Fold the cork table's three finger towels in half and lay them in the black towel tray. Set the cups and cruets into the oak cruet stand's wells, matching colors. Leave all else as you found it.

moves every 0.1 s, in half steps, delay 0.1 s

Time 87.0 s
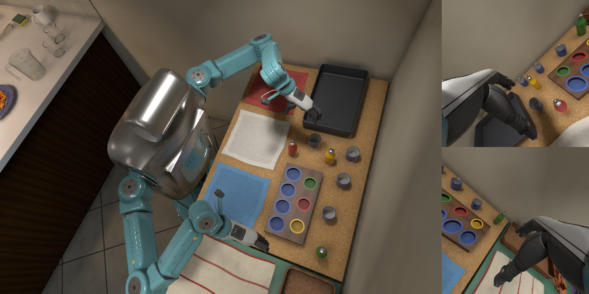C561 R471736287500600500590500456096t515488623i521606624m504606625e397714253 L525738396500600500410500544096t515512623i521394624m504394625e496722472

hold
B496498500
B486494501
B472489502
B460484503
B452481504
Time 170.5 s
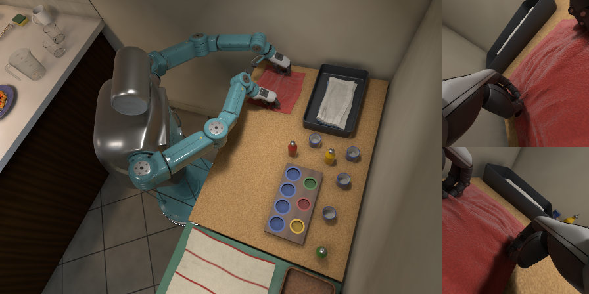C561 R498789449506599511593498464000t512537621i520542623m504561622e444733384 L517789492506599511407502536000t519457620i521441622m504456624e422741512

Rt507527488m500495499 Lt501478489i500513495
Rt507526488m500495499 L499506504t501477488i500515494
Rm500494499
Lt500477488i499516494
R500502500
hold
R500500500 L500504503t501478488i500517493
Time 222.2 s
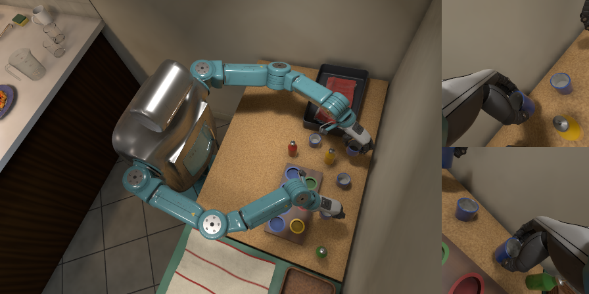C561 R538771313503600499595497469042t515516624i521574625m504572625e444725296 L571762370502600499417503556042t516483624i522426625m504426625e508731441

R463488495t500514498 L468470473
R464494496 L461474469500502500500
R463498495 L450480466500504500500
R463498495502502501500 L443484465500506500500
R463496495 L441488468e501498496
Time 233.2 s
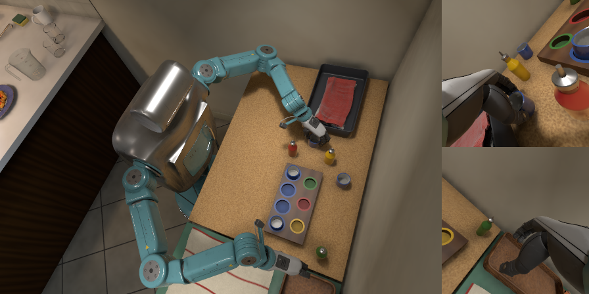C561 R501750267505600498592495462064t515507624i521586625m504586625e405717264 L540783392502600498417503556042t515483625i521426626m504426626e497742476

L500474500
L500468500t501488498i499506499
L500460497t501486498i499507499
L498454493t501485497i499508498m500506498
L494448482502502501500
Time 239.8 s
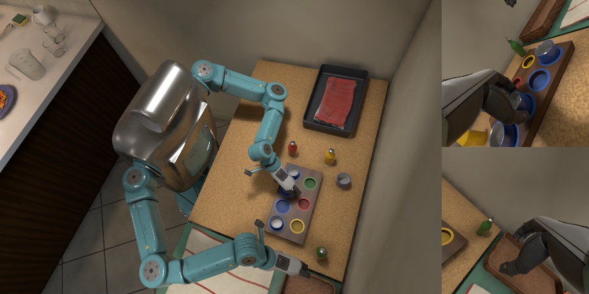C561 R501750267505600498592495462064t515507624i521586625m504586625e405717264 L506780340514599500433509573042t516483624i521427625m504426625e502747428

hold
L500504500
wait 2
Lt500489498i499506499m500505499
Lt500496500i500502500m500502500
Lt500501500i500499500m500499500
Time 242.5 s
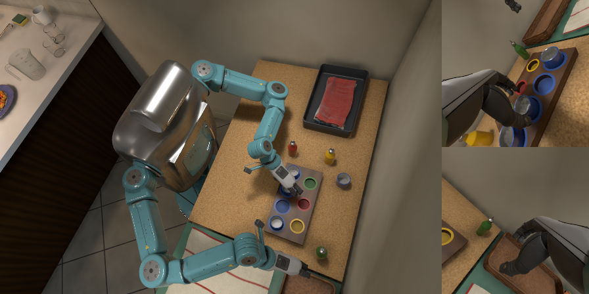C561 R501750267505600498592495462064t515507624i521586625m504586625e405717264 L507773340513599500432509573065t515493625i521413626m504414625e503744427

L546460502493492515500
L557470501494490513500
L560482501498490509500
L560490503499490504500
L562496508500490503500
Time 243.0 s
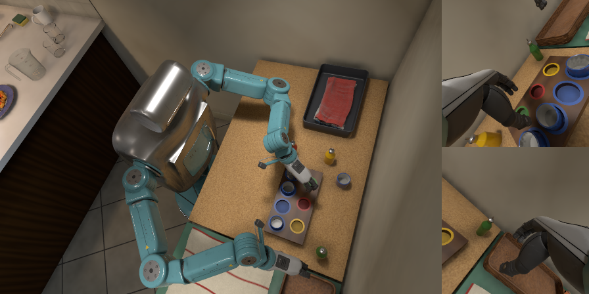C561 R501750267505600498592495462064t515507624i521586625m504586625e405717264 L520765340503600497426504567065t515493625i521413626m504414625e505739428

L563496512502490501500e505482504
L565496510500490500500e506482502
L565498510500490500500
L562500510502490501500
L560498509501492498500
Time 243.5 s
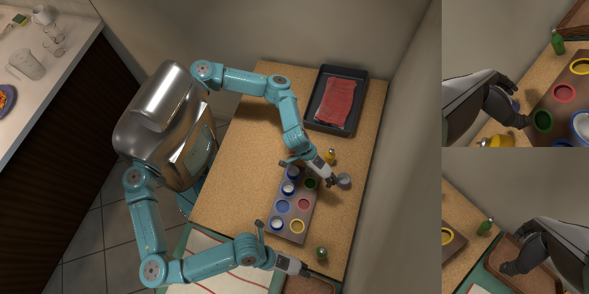C561 R501750267505600498592495462064t515507624i521586625m504586625e405717264 L537764342502600498420503560065t515493625i521413626m504414625e506736428

L559500508501492498500
L560508509500490500500
L562516508500490500500
L560528506500492497500
L554538504500492497500
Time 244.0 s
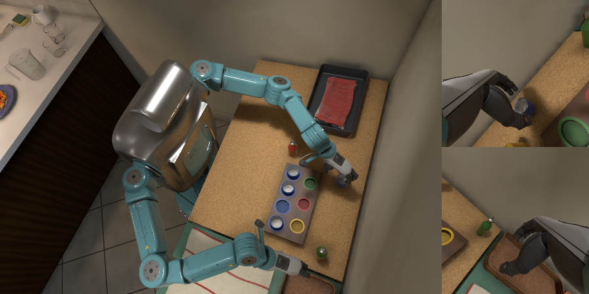C561 R501750267505600498592495462064t515507624i521586625m504586625e405716264 L553766345501600499415502553065t515493625i521413625m504413625e506733425

L536544504
L517542501500498500500
L507540501
L503534500
L500528500
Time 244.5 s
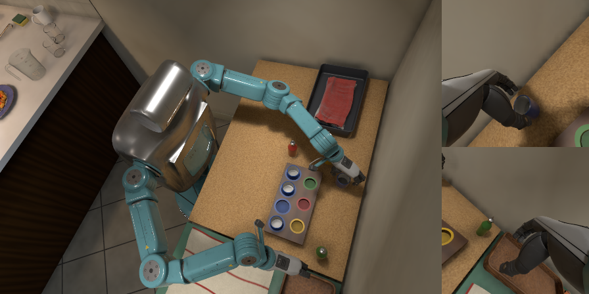C561 R501750267505600498592495462064t515507624i521586625m504586625e405716264 L560777345502600499414502551065t515493625i521413625m504413625e504736422

L498524499
L500520500
L500514500
L500508500
hold
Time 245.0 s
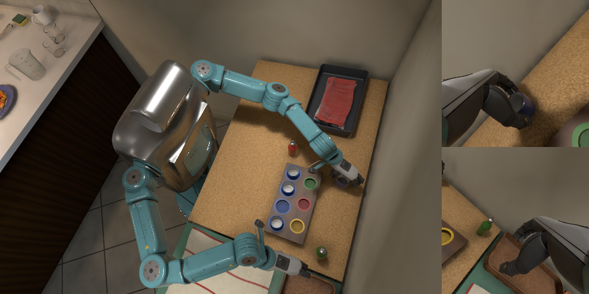C561 R501750267505600498592495462064t515507624i521586625m504586625e405716264 L560783345502600499414502551065t515493625i521413625m504413625e503739422

hold
Lt500498500i500502500m500503500
Lt500496500i500505500m500505500
Lm500505500
Lt500496500i500505500m500505500
Lt500496500i500505500m500505500
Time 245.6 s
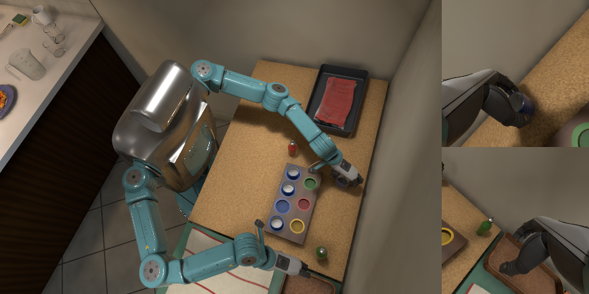C561 R501750267505600498592495462064t515507624i521586625m504586625e405716264 L560783345502600499414502551057t515490625i521418626m504418626e503739422

Lt500496500i500505500m500505500
Lt500496500i500505500m500505500
Lt500496500i500505500m500505500
Lt500496500i500505500m500505500
Lt500501500i500502500m500501500
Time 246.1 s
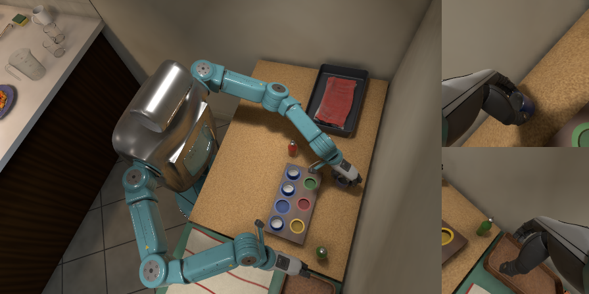C561 R501750267505600498592495462064t515507624i521586625m504586625e405716264 L560783345502600499414502551045t516485625i521425626m504425626e503739422

Lt500495499i500503499m500501499
Lt500489499i500505499m500503499
Lt500485498i500507499m500504499
Lm500505499
Lt501486498i499509499m500507499
Li499510498
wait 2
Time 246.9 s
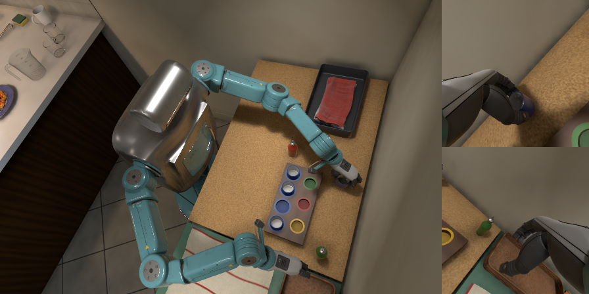C561 R501750267505600498592495462064t515507624i521586625m504586625e405716264 L560783345502600499414502551042t516484625i521427626m504426626e503739422

L500494500
L500484500
L500474500e506484505
L500468500e507480504
L497464497e504482501
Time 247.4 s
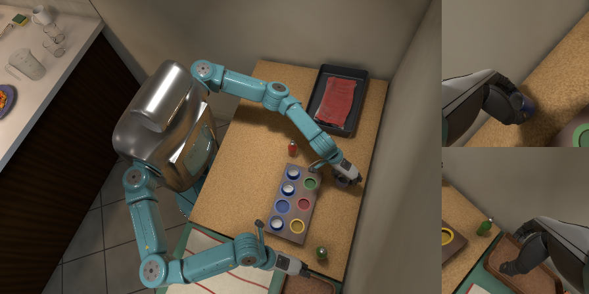C561 R501750267505600498592495462064t515507624i521586625m504586625e405717264 L560780345502600499414502551042t516484625i521427625m504427626e504738422

L490460494500502500500e504484501
L475458487500504500500e503486500
L460460479500508500500e503488500
L451468474500510500500
L447480473500510500500
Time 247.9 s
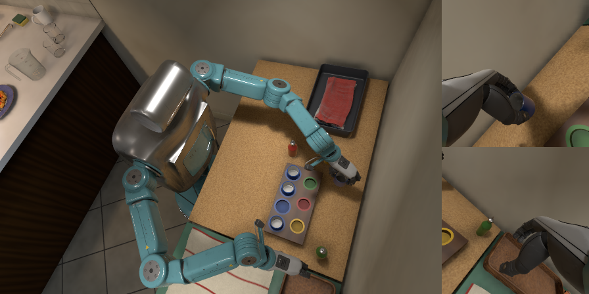C561 R501750267505600498592495462064t515507624i521586625m504586625e405716264 L555769342502600499416503553042t516484625i521427625m504427626e505734422

L448488472500510500500
L448494472500510500500
L445496469499508502500
L443496468500508503500
L443496468502510501500
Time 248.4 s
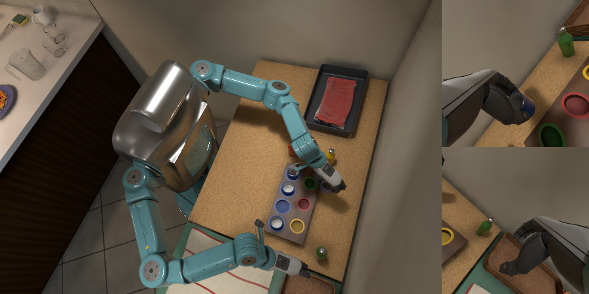C561 R501750267505600498592495462064t515507624i521586625m504586625e405717264 L541766335502600498421503561042t516484625i521427625m504427626e504734420

L443496468500510500500t499486497i500508498
L443498468500510500500
L442498469500510500500
L443498475500510500500e494498485
L443498481500510500500
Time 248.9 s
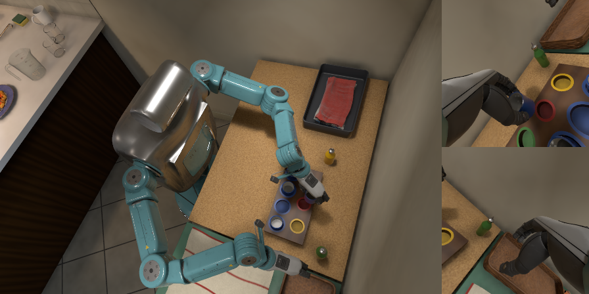C561 R501750267505600498592495462064t515507624i521586625m504586625e405717264 L525765326502600498426503568042t515484624i521428625m504427626e502736415

L445500485500508500500
L442502488499508502500
L439506495499510502500
L436512501502510501500t501485498i499508499m501506498
L446514505502508501500
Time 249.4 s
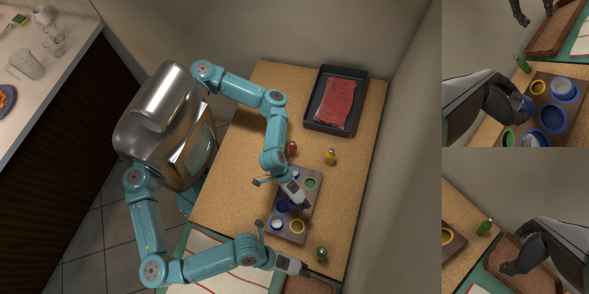C561 R501750267505600498592495462064t515507624i521586625m504586625e405717264 L509766322502600498433503574042t515484624i521428625m504427626e500737412

L461516503500506500500
L476516503
L487514502
L494514500
L500514500
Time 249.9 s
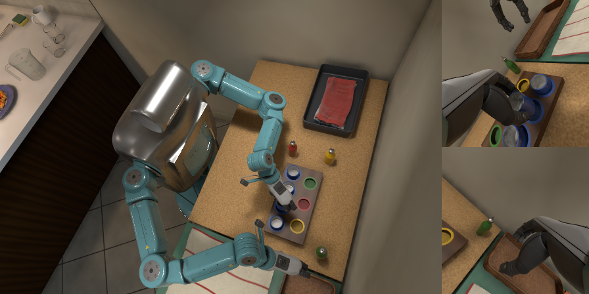C561 R501750267505600498592495462064t515507624i521586625m504586625e405717264 L499770323502600498436503577042t515484624i521427625m504427626e499741412

L501512498
L500510500
L500510500
L500508500t502486498
L500504500
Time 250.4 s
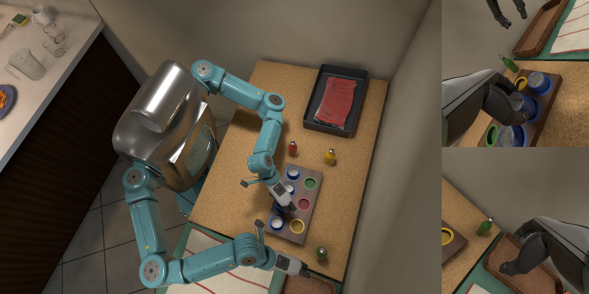C561 R501750267505600498592495462064t515507624i521586625m504586625e405717264 L499773323502600498436503577042t515484624i521427625m504427626e498743413

hold
L500500500
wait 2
L500502500
L503504500
L503508500
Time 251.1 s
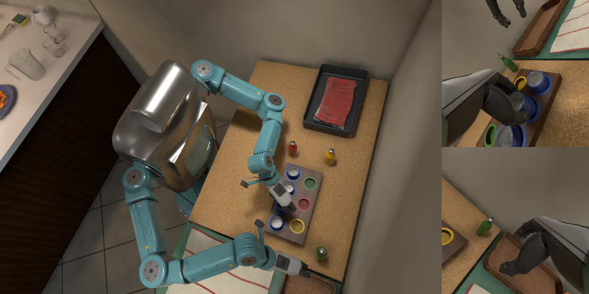C561 R501750267505600498592495462064t515507624i521586625m504586625e405717264 L499774323502600498436503577042t516484624i521427625m504427626e498743413

L500510500
L500512500
L500512500
L500514500
L500514500
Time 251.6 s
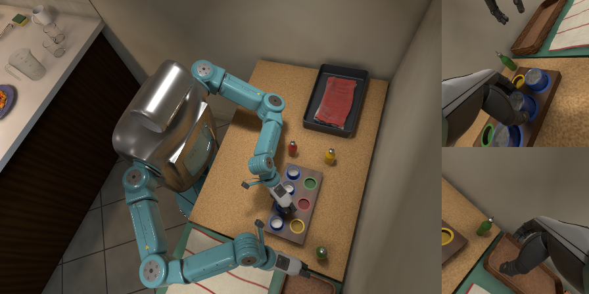C561 R501750267505600498592495462064t515507624i521586625m504586625e405717264 L500777323502600498436503577042t516484624i521427625m504427626e498745413

L500510500e500498503
L500508500
L500506500
L500506500
hold
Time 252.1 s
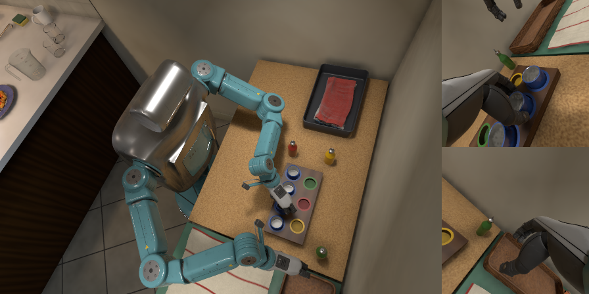C561 R501750267505600498592495462064t515507624i521586625m504586625e405716264 L500780323502600498436503577042t516484624i521427625m504427626e497745414

hold
Lt500489499i500506499m500504499
Lt500496500i500502500m500501500
Lt500501500i500499500m500499500
Lt500501500i500499500m500499500
Lt500502500i500498500m500498500
Lt500502500i500498500m500497500
Lt500505500i500493500m500493500
Lt500507500i500490500m500490500
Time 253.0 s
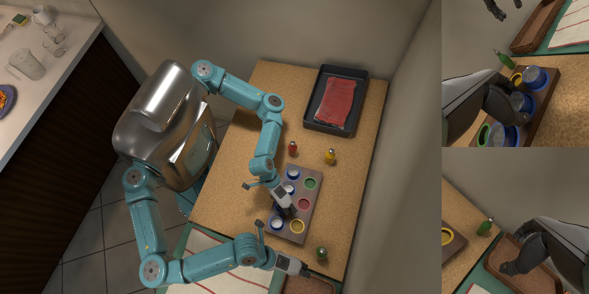C561 R501750267505600498592495462064t515507624i521586625m504586625e405716264 L500780323502600498436503577049t516488624i521424626m504423626e497745414

Lt499504500
hold
hold
Lt500499500
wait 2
R504500501 L500492500
R510500503 L500484500
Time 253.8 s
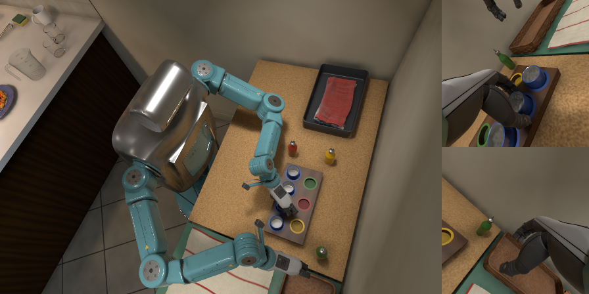C561 R501750267505600498592495462064t515507624i521586625m504586625e405716264 L500780323502600498436503577062t515492624i521415626m504414626e497745414

R515500504 L500476500
R518500507 L500470500
R521500510502498501500 L500464503
R525502511 L502460507
R529502512 L505460522500498500500
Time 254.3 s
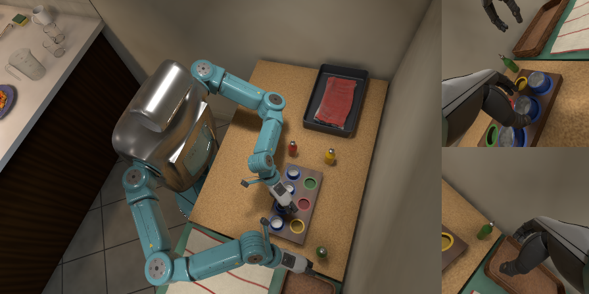C561 R505750269504600499593496463064t515507624i521586625m504586625e409716265 L500772324502600498436503577062t515492624i521415626m504414626e498742413

R532504511 L507460538500494500500
R534504513499498502500 L511464552500492500500
R534506516 L513470558500490500500e521486544
R534508516 L512474560502490501500
R535508514502498501500 L511476559502492501500
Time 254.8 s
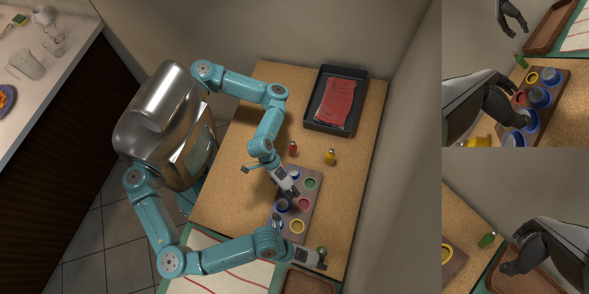C561 R514751273503600498593497464064t515507624i521586625m504586625e418716269 L502762336502600498431503572062t515492624i521415626m504414626e503739421

R534510513 L512478557500492500500
R531512513 L512482557500492500500
R528514513 L511484559503492500500
R527514512500498500500 L512484560503490500500
R524520512 L515488560500490500500
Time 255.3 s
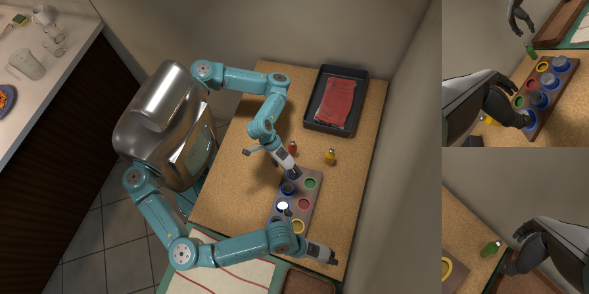C561 R523754276502600499594498465064t515507624i521586625m504586625e426717275 L505757352502600498426503567062t515492624i521415626m504414626e506738433

R524526512498498499500 L515492560500492500500
R522534511498498499500 L517496561502492501500
R519538508500498500500 L519500561502492501500
R513538506 L522504561500492500500
R507538504 L522510563500492500500e493496567
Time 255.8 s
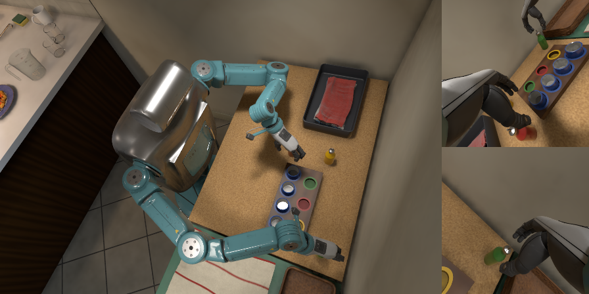C561 R528763279502600499594498467064t515507624i521586625m504586625e432721280 L510755368502600498420503561062t515492624i521415626m504414626e506738447

R503532503 L522512558500492500500
R502528501 L520518548502494501500
R500524500 L513534534
R500522500 L509548523
R500518500 L507552514
